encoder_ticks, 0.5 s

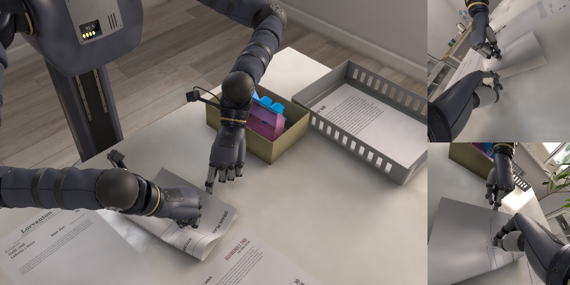R joints 51 35 -52 87 82 -67 -38, 565 -111 17, 2 5 -100, 28 96 5, 0, tips 14 41 126, 17 50 125, 7 45 63, -10 43 56, -22 42 51. L joints 58 36 -74 103 58 -50 10, 526 27 4, 5 -8 -100, -57 82 -9, 0, tips 32 -78 95, 29 -109 122, 5 -40 64, -10 -38 59, -22 -37 55. Torso joints 576. Camera 995 -384 764, -54 45 -71, 66 75 -2
2634,2449,1459,3039,2979,1282,1618,0,14,41,126,17,50,125,7,45,63,-10,43,56,-22,42,51,2713,2457,1207,3218,2707,1477,2163,0,32,-78,95,29,-109,122,5,-40,64,-10,-38,59,-22,-37,55,576

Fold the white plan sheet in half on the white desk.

2633,2448,1459,3038,2978,1283,1617,0,16,53,122,19,40,122,7,45,63,-10,43,56,-22,42,51,2714,2455,1205,3215,2708,1474,2162,0,32,-78,95,28,-109,121,5,-40,64,-10,-38,58,-22,-37,55,576
